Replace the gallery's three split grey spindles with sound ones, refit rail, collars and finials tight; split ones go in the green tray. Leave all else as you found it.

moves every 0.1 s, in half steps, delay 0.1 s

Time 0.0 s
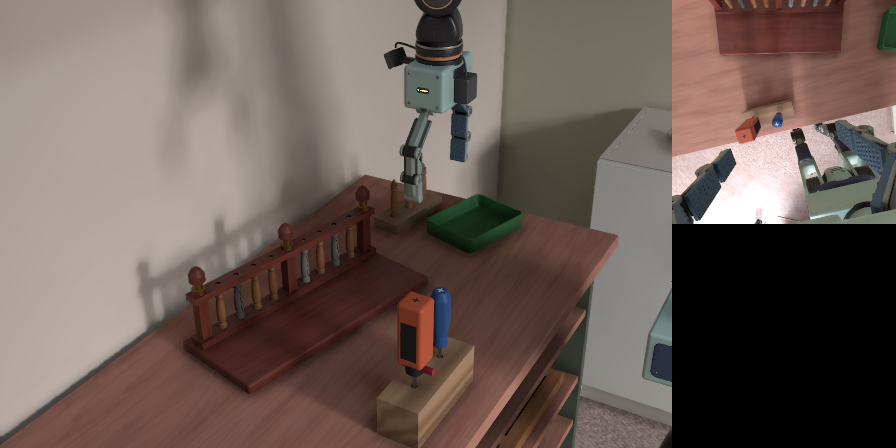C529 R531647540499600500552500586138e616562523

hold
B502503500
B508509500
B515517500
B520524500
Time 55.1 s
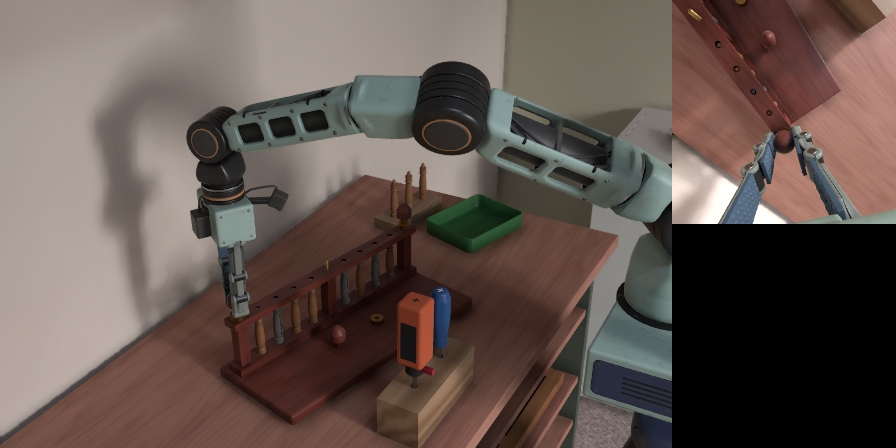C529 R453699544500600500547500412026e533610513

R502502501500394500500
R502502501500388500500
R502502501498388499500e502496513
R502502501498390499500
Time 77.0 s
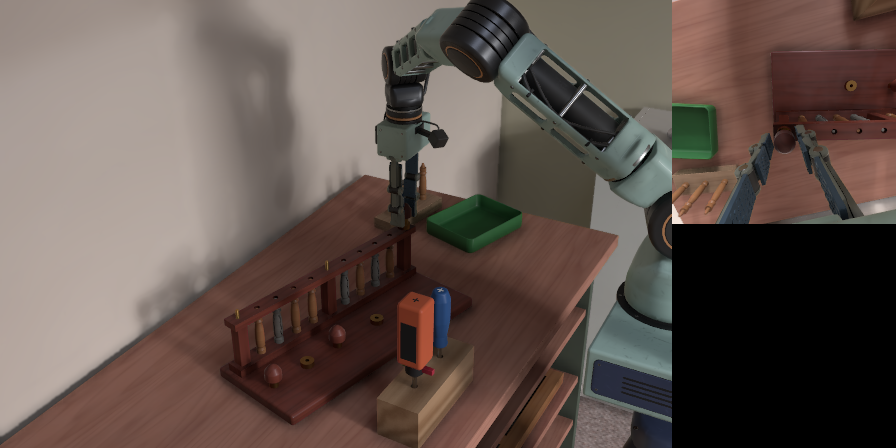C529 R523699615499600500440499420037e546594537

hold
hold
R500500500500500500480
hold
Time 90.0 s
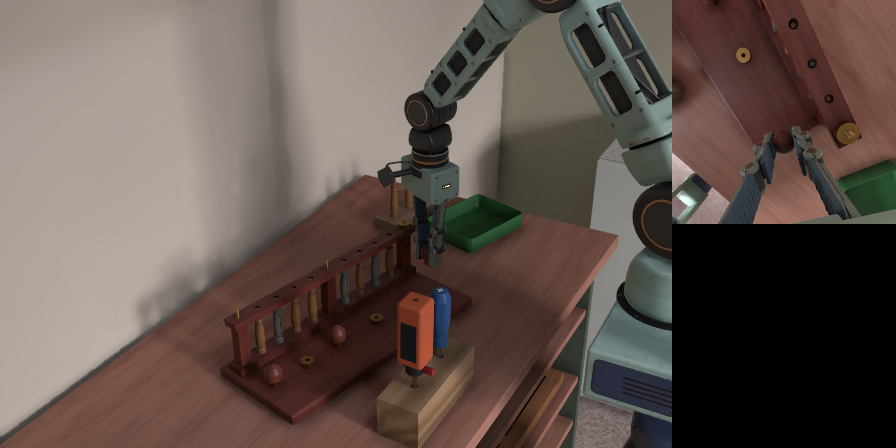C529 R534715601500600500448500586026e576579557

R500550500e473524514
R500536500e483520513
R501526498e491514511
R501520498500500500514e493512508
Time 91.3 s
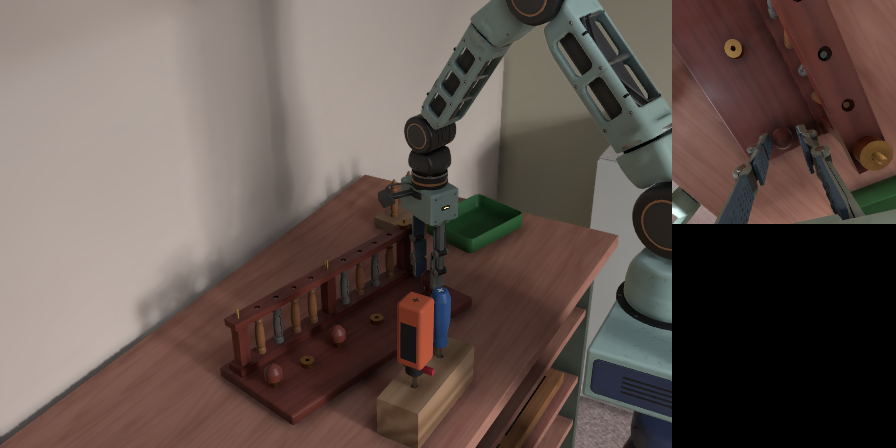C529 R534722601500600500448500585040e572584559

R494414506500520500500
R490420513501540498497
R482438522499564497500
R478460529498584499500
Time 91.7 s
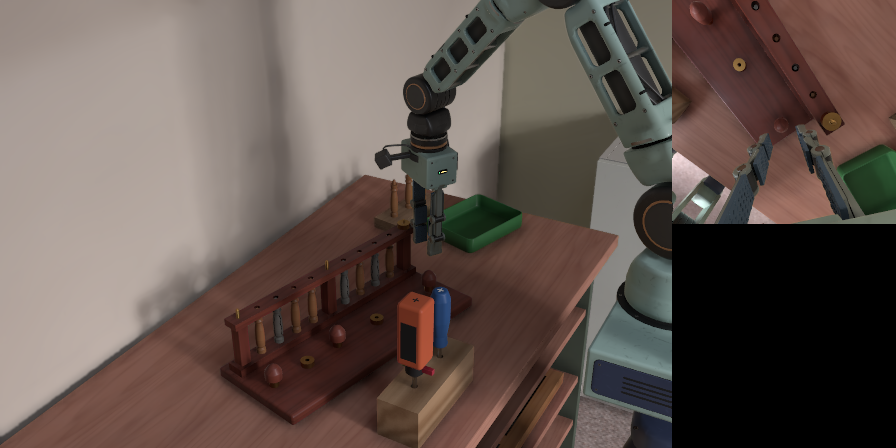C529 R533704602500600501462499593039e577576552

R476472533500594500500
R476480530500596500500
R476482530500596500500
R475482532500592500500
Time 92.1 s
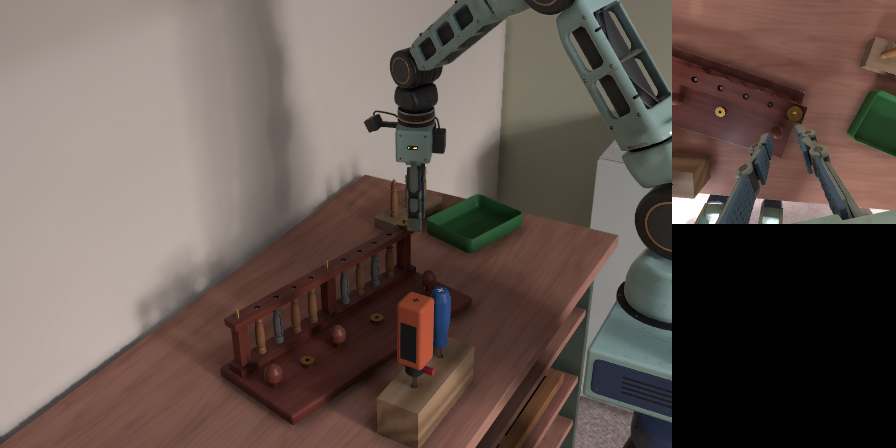C529 R528697608500600500529500596037e572578550

R480486526500576500500
R487490518500556500500
R492494509500532500500
hold
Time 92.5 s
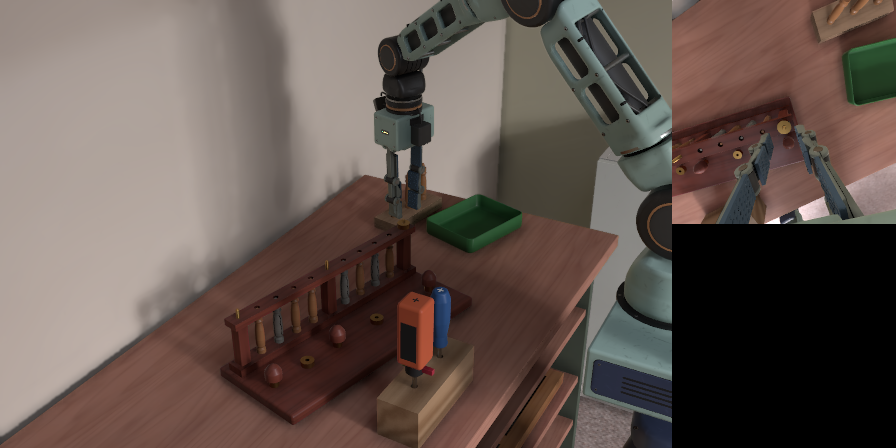C529 R524694614500600500576500565037e567581550

hold
hold
R501514503
R501530503
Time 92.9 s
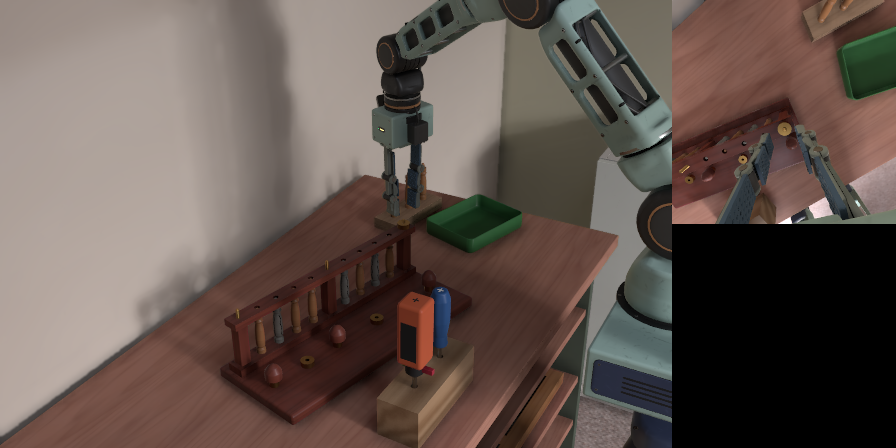C529 R523693614500600500580500561037e566582550

R499534502
R500526500
R500522500
R500520500
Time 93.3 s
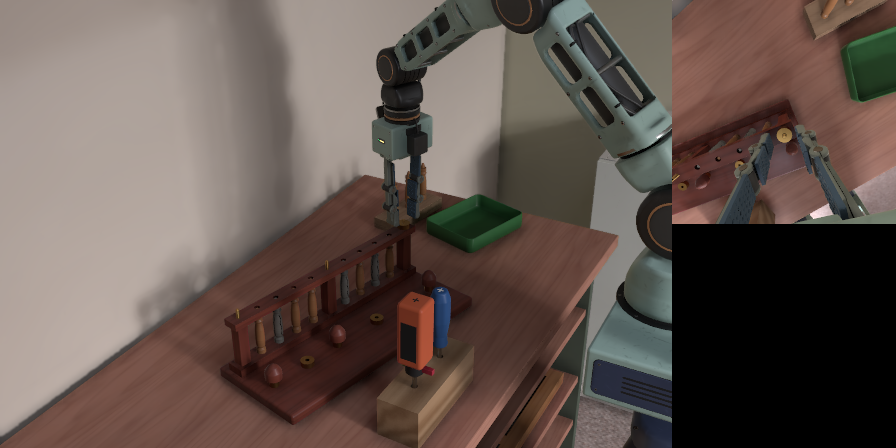C529 R523699615500600500579500561037e565584552

R500512500
hold
hold
R500500500500500500476
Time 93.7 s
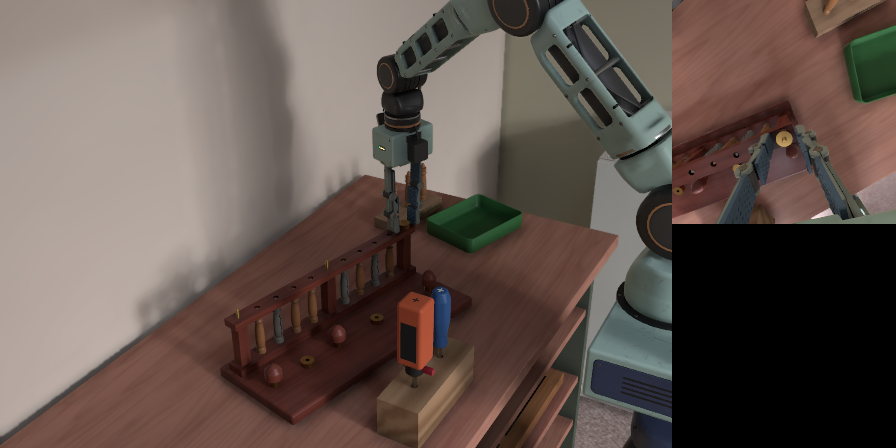C529 R523702615500600500579500561037e564585553

R500500500
hold
hold
hold
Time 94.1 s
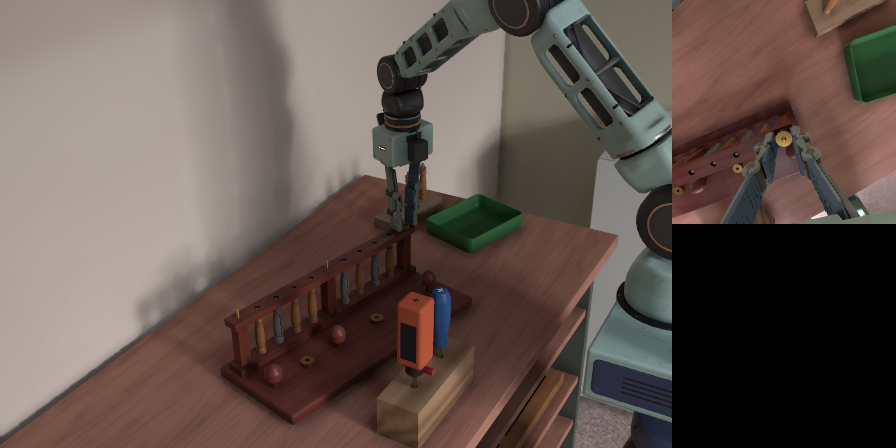C529 R523702615500600500579500561023e564585553

hold
hold
hold
hold
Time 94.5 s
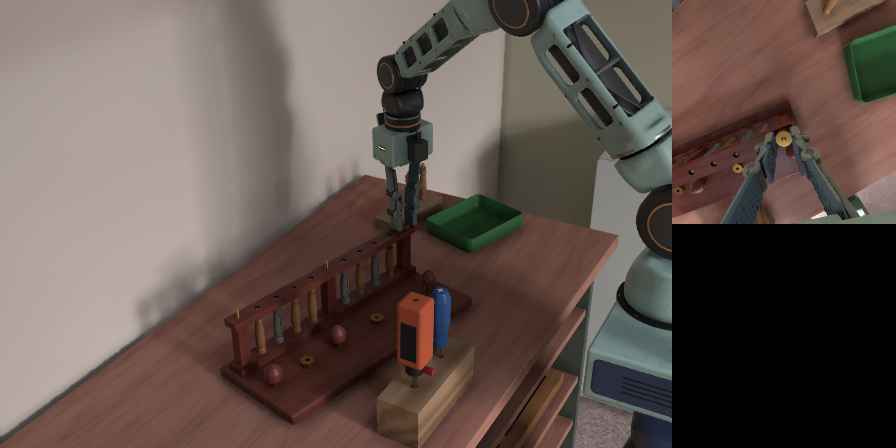C529 R523702615500600500579500561022e564585553

hold
R500474500
R499452495500504500500
R498456468502524501500
R497482438501548498500
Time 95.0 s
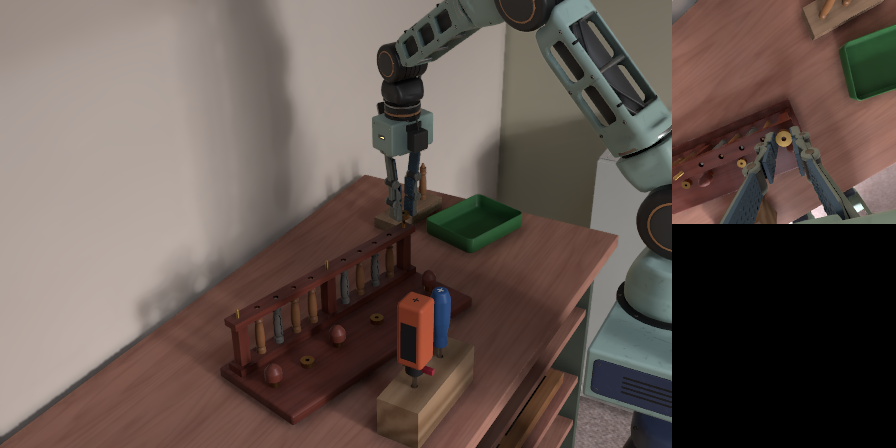C529 R523696614500600500582500558022e566583551

R494514418501564498500
R492542410498568499500
R494558423498560499500
R496564440500548500500e469512470
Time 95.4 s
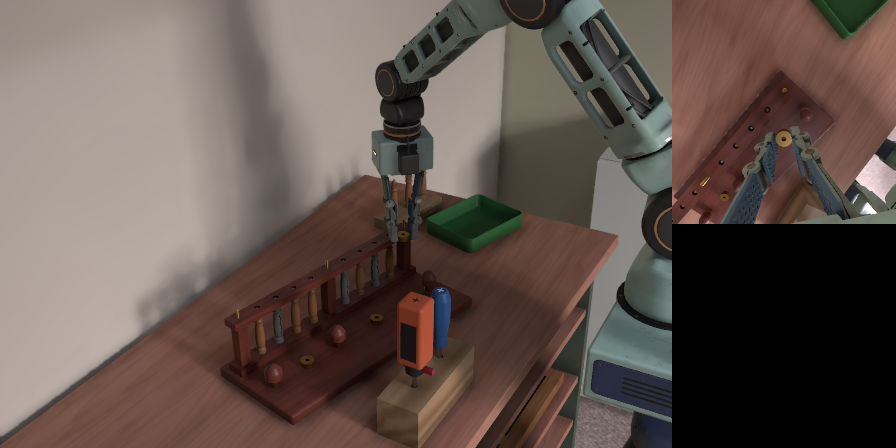C529 R522701596500600500599500515022e565578540

R498564464500530500500
R499564481500514500500
R500566493
R499564497499502502500
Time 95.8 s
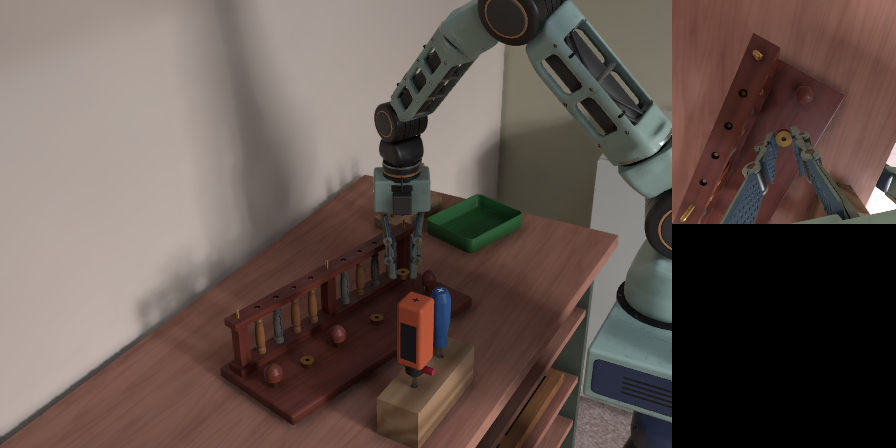C529 R521715589500600500600500495022e558582537

R500552500
R500540500500500500500
R500528500
R500520500500500500514
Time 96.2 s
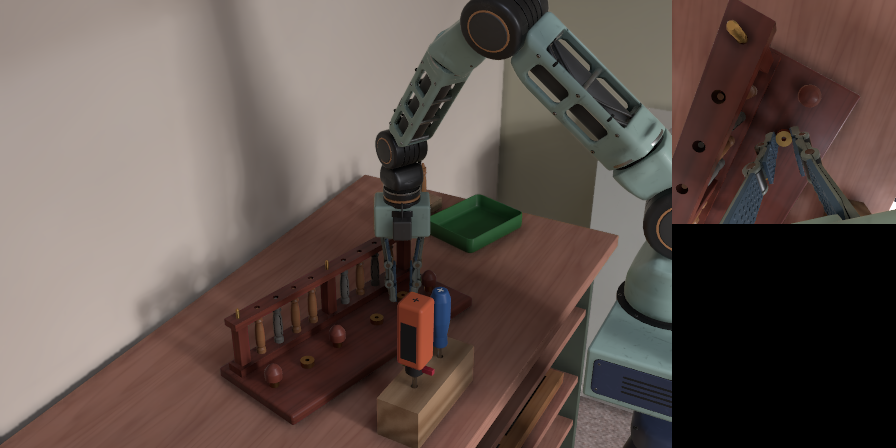C529 R521726588500600500600500494022e553588541

R500512500
R500504500
hold
hold
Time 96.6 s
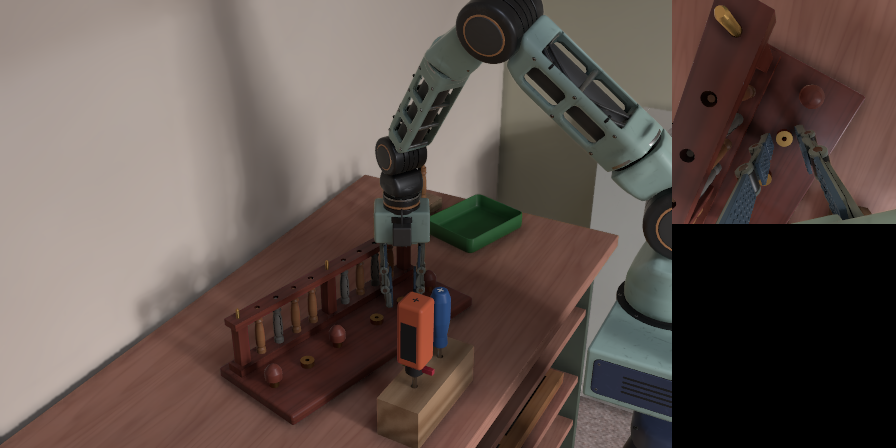C529 R521728588500600500600500494036e552590542

hold
R500474500
R500446500
R501426498500498500500
R497416501500494500500
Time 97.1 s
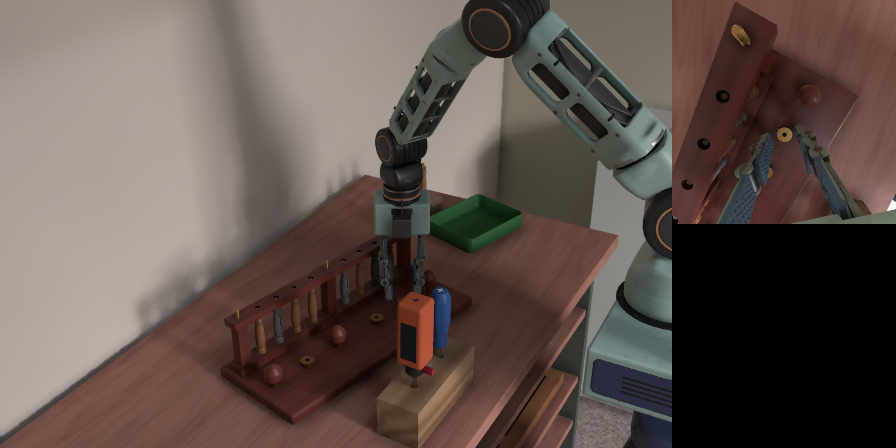C529 R521722588500600500600500495036e554587540

R486414496500472500500
R474424494500446500505
R462448490500422500500
R455472490501406498500
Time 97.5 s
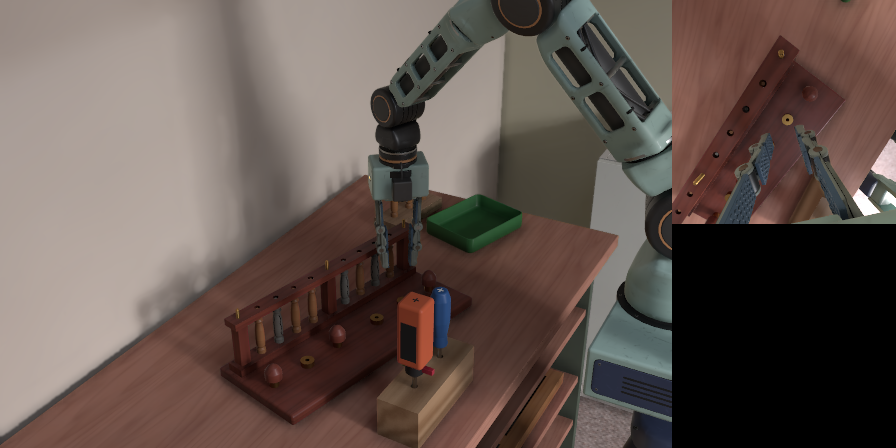C529 R519704587499600500599501516037e563579535

R450486490499400497500
R449490489498398499500
R451490488499398502500
R454490487499400502500
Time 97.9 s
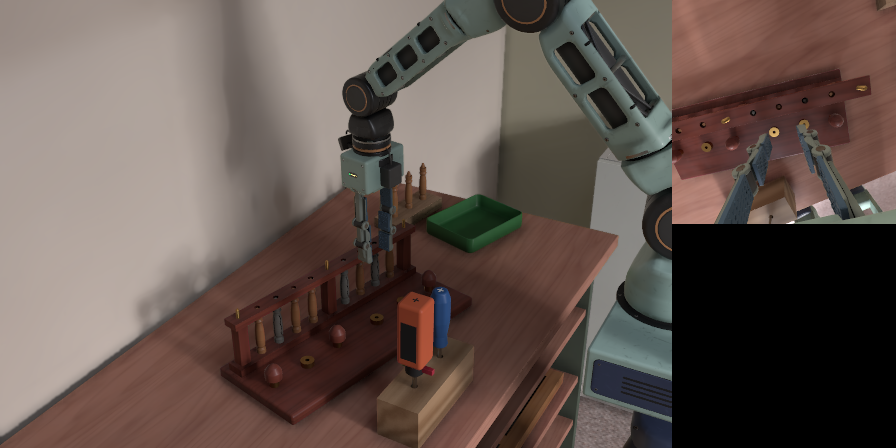C529 R508700585501600500561499579041e563579538

R451490488500398500500
R450490487500400500500e488514512
R451490488499400502500
R454490487499404502500
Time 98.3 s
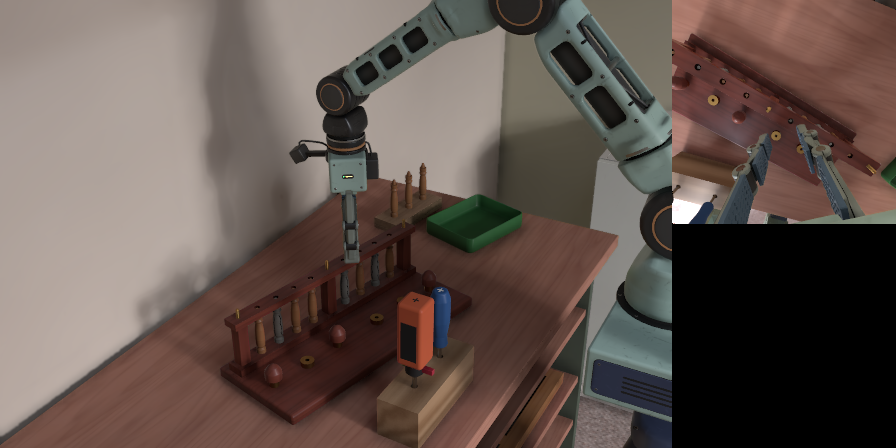C529 R497697582500600501489499599041e561582542

R461492491500418500500
R470494492500438500500
R484496495499466502500
R496498500499490502500
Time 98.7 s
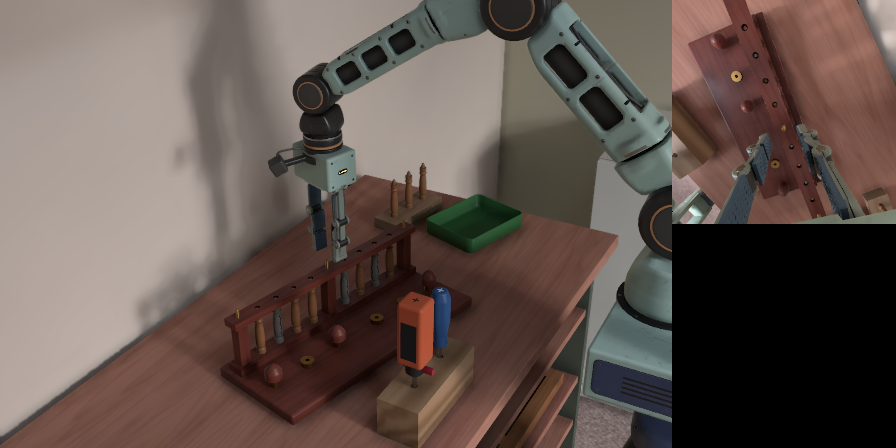C529 R489695580500600500433500574041e559585546

hold
hold
R501520498
R499536497
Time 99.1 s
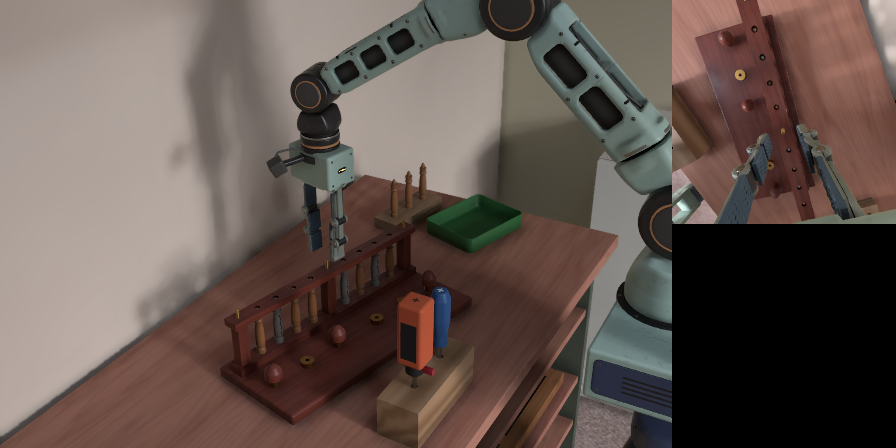C529 R488695580500600500429500571041e559585546

R499538497
R498528499
R500522500
R500520500
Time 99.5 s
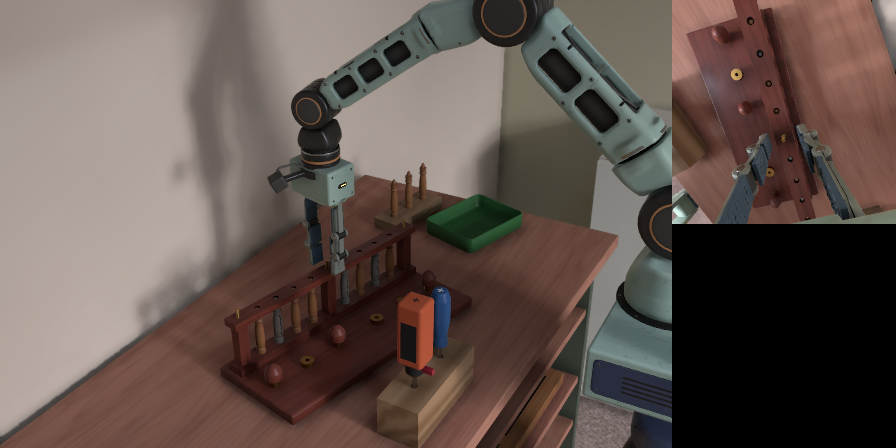C529 R488702579500600500429500571041e557588547

R500512500
hold
hold
R500498500500500500476
